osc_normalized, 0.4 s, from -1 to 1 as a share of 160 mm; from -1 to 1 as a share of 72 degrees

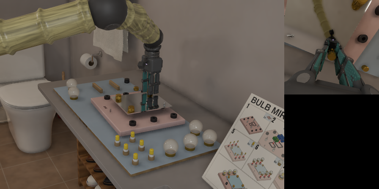R 863 -289 86, 0 0 -100, 10 100 0, 32. Camera -125 -1363 652, 61 70 -38, 76 -65 4

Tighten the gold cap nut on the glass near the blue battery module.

[0.002, 0.000, 0.001, 0.000, 0.000, 0.008, 0.76]
